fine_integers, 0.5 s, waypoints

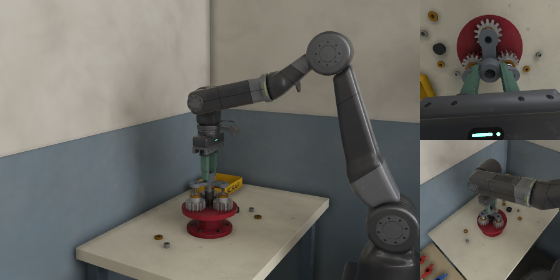R 568 -66 974, 0 0 -100, 12 99 0, 34. Base. Camera 103 1085 1347, 36 -91 -21, -93 -37 -1
56758,-6621,97426,1953,31348,43,3364,0,0,0

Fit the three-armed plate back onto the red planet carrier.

56762,-6671,96465,1947,31340,66,2362,-1,2,-1
